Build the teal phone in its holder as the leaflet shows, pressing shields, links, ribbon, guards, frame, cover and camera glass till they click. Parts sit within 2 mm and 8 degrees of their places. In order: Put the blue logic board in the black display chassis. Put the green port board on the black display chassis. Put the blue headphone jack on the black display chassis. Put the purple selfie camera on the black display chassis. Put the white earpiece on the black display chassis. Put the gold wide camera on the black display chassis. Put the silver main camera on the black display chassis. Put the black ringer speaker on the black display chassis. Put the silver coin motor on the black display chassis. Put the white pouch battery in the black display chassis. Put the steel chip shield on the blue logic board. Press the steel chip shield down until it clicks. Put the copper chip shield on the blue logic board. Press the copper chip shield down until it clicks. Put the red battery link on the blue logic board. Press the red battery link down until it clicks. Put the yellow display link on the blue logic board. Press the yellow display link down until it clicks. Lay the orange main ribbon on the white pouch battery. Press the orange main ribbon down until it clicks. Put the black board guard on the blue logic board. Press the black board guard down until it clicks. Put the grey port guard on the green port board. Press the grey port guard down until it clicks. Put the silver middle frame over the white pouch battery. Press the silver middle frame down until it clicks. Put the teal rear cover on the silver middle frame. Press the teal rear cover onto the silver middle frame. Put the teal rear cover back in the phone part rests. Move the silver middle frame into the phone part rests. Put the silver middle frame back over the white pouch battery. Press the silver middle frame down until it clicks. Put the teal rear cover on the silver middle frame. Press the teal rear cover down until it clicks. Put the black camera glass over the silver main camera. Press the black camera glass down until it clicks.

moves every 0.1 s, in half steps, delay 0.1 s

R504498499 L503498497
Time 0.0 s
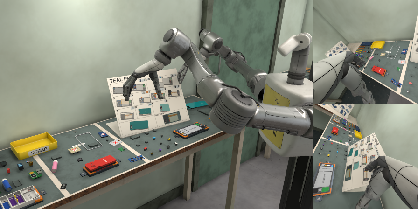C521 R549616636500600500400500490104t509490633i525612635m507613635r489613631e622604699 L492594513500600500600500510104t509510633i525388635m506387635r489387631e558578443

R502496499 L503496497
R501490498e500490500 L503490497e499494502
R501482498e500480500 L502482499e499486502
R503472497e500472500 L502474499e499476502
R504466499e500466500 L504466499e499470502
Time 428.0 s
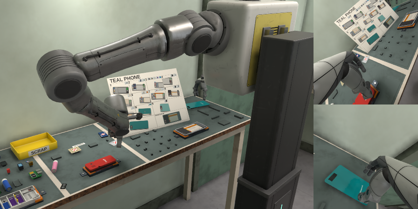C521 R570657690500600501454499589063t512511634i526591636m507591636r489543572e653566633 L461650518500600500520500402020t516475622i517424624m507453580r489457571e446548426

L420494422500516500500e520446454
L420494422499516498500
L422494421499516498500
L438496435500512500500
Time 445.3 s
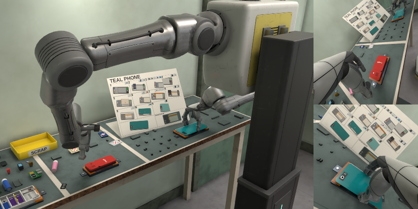C521 R548664596499600502437498578063t512511634i525590635m507591635r489543572e648603606 L437648497500600500504500400020t515475622i517424624m507453580r489457571e453538413

hold
Ri500495500m500495500
R502502501t501505500i500495500m500499500
Ri501500500
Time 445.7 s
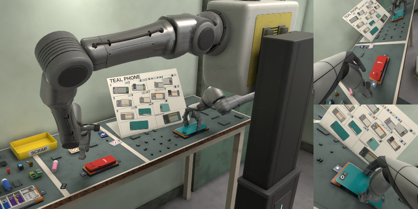C521 R548664596499600502437498578058t512513634i525585635m507588636r489543572e648603606 L437648497500600500504500400020t515475622i517424624m507453580r489457571e453538413

hold
Rt501505500
hold
hold
Rt501505500
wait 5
Rt500503500i499499500m500498500
Rt500507499i499496500m500496499r500500498
Rt501509499i499495500m500495499r500500497
R502500499t501509499r500500497
R502496499t501510499r500500497
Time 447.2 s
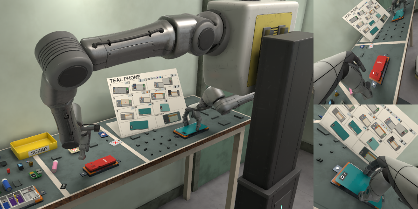C521 R548664597499600502437498578056t513515634i525585636m507588635r489543569e648603606 L437648497500600500504500400020t515475622i517424624m507453580r489457571e453538413

R502488499t501510499r500500497
R502482501t501510499r500500497
R502476501
R504476499t501509499r500501497
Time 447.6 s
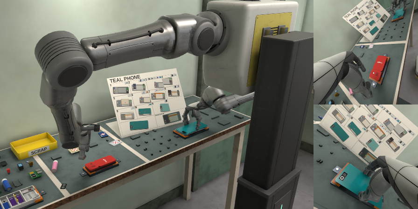C521 R548661597499600502437498578056t513515634i526586636m507588635r489544566e648603606 L437648497500600500504500400020t515475622i517424624m507453580r489457571e453538413

R502482499
hold
Rt501510499r500501497
hold
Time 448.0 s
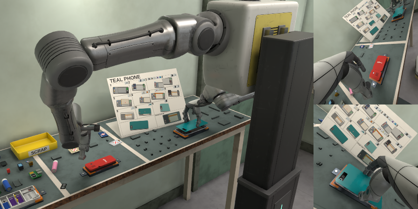C521 R548659597499600502437498578056t513515634i525586636m507588635r489545563e648603607 L437648497500600500504500400020t515475622i517424624m507453580r489457571e453538413

Rt501511499i500495499m500495499
R501508504498498501500t501514499i500494499m500493499r500501499
R500516506494496502500t501514499
R500518506t501514498
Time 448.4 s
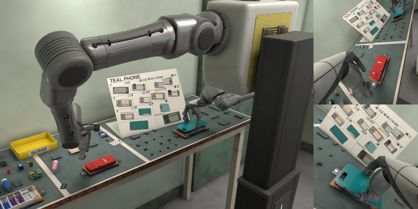C521 R548660597498600501436498577056t513515634i526585636m507588635r489546561e648602607 L437648497500600500504500400020t515475622i517424624m507453580r489457571e453538413

R501512502t501514498
R502510499t501514498e497500503
R502508499t501514498
R502506501t501514498
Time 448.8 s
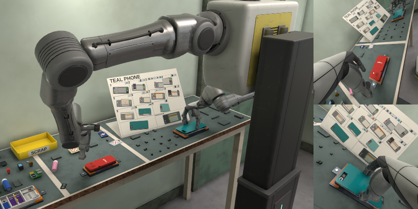C521 R548663597498600499436499577056t513515634i526586636m507588636r489546561e648602608 L437648497500600500504500400020t515475622i517424624m507453580r489457571e453538413

Rt501514498
R504502499t501514498
Rt501514498
Rt500510499i499496499m499495499r500499502
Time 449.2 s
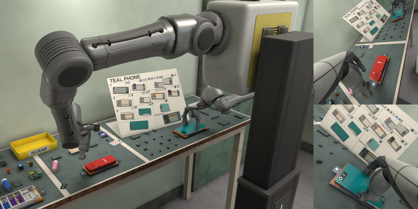C521 R548663597498600500436499577056t513515634i526586636m507589635r489546561e648602607 L437648497500600500504500400020t515475622i517424624m507453580r489457571e453538413

Rt500503500i499500500m499498500r500498506
Rt500498500i500503500m500501500r500497508
Rt500497500i500504500m500501500r500498507
R502502501r500500506
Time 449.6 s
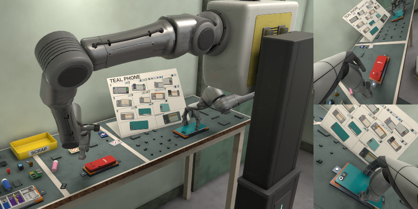C521 R548664597498600500436499577057t513515634i526587635m507589635r489543567e648602607 L437648497500600500504500400020t515475622i517424624m507453580r489457571e453538413

R502500501t499497500m500501500
R502496501
R502494499500502500500t500501500i500498500m500499500
R502492499502510499500t501505500i500495500m500495500
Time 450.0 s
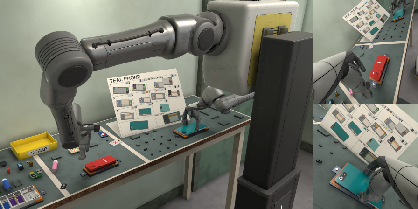C521 R548663597498600499436499577061t512512634i526590635m507589635r489544572e648602607 L437648497500600500504500400020t515475622i517424624m507453580r489457571e453538413

R503494497504518499500i500495500
R503496497504514499500t501505500i500495500m500495500
Rt500503500i500498500m500499500r500500499
Rt500508499i500496499m500497499r500500497
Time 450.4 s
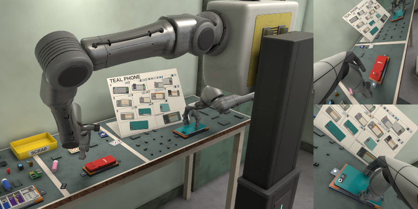C521 R548662597499600501443498582050t513518634i526584635m507584635r489544572e647605604 L437648496500600500504500400020t515475622i517424624m507453580r489457571e453538413

Rt500501500i500499500m500499500r500499500
Rt500503500i500498500m500497500r500499500
Rt499497501i500501501m500500501r500500501
Rt500498500
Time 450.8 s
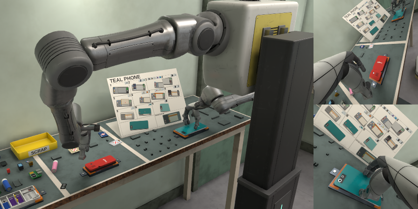C521 R548662597499600501443498582046t514520634i526583636m507582635r489543571e647605604 L437648497500600500504500400020t515475622i517424624m507453580r489457571e453538413

hold
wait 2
R500502500
R500506500
R500508500
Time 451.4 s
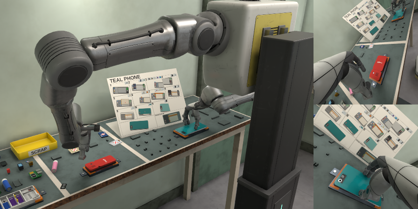C521 R547663597499600501443498582047t513519634i526583636m507582636r489544571e646605604 L437648497500600500504500400020t515475622i517424624m507453580r489457571e453538413

R502510499
R504514499
R504518499
R506522498t500500501m500501500
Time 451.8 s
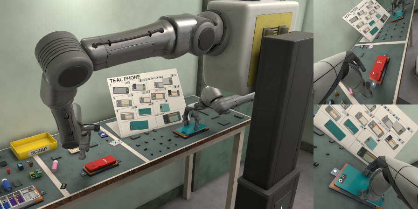C521 R547663597499600501443498582047t513519633i526583636m507582635r489544571e646605604 L437648496500600500504500400020t515475622i517424624m507453580r489457571e453538413

R506526498500500500500
R506530498e499502498
R506534498
R506536498
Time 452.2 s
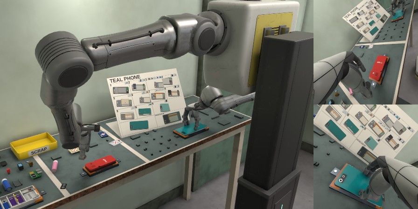C521 R547664597499600500442499582047t513519634i525583636m507583635r489544571e646605605 L437648496500600500504500400020t515475622i517424624m507453580r489457571e453538413

R508540498
Ri500499499
hold
Ri501498500
hold
Rm500500501
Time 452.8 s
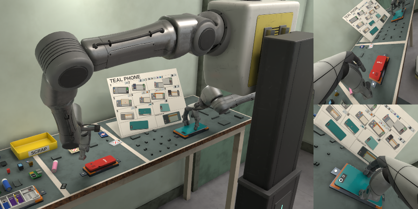C521 R547664597499600500442500582047t514519634i526583635m507583635r489544571e646605605 L437648496500600500504500400020t515475622i517424624m507453580r489457571e453538413

R508534498t500499501
R506530498
R506524498t500498502
R506518498
R504514499m500500501
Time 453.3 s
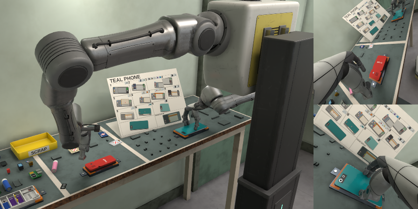C521 R547663597499600500442500582046t513520634i526582635m507583635r489544571e646605605 L437648496500600500504500400020t515475622i517424624m507453580r489457571e453538413

R504510501502500501500m500500501
R504506499i499501500
R504502499t500497500
R504500499
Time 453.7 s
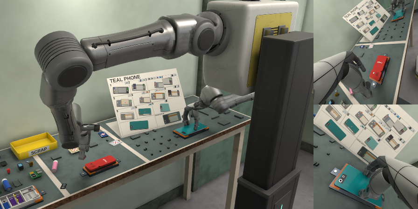C521 R547663597500600500442500582046t513520635i526582635m507582636r489544571e646605605 L437648496500600500504500400020t515475622i517424624m507453580r489457571e453538413

R504496499
R504494499m500500499
Rt500500499
Rt500501499
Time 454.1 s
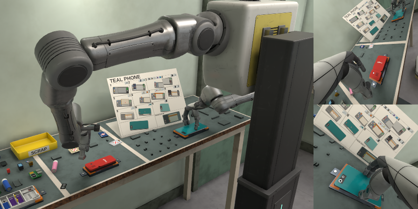C521 R547662597499600501442499582049t513517635i525582635m507582636r489544571e646605604 L437648496500600500504499400020t515475622i517424624m507453580r489457571e453538413

R502498501t500502499
hold
hold
hold
R499498509494492495500
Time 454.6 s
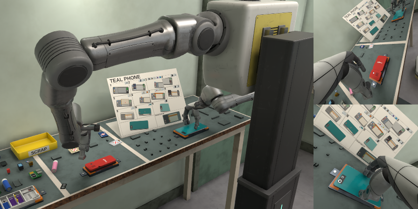C521 R547662597499600501442499582047t513519634i525582635m507582635r489544571e647605605 L437648497500600500504500400020t515475622i517424624m507453580r489457571e453538413

R495498516491484492500
R491500519492486494500
R492504515
R496506507e490496509
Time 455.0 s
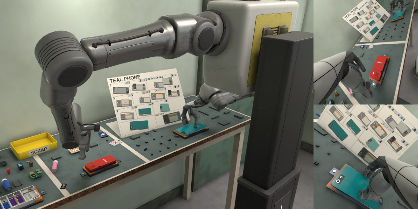C521 R546662600503600496436505577047t513519634i525582635m507582635r489544571e645602610 L437648497500600499504499400020t515475622i517424624m507453580r489457571e453538413

R500508500
R505506496
R507502496
R507500496
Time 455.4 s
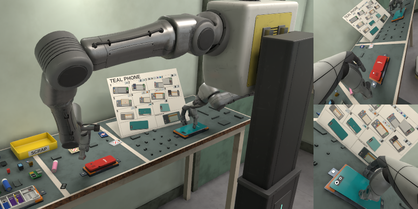C521 R546664600503600496436505577047t513519634i525582635m507582635r489544571e645602610 L437648496500600500504500400020t515475622i517424624m507453580r489457571e453538413

R506500494
R506500494
hold
hold
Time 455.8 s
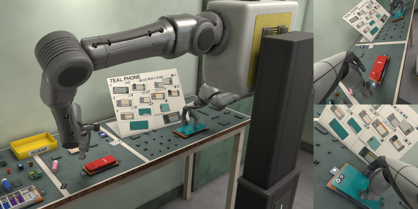C521 R547664599503600496436505577047t513519634i525582635m507582635r489544571e645602609 L437648497500600500504500400020t515475622i517424624m507453580r489457571e453538413

hold
R502498501
R499496504
R499490504
R501486502
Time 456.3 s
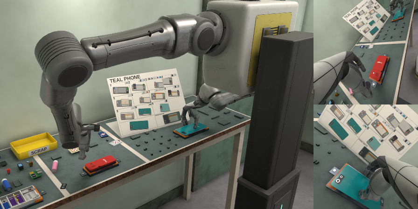C521 R546663600503600496436505577047t513519634i525582635m507582635r489544571e645602610 L437648497500600500504500400020t515475622i517424624m507453580r489457571e453538413

R502484499
R504484499
R510484499502500501500
R516486499505500503500
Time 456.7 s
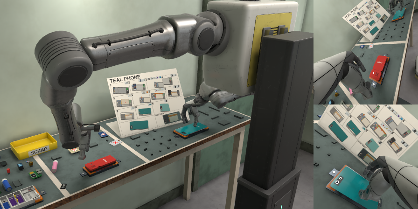C521 R547660600503600497436504577047t513519634i525582635m507582635r489544571e646601610 L437648497500600500504500400020t515475622i517424624m507453580r489457571e453538413

R523494499
R523502499503500503500
R518504499
R513504500
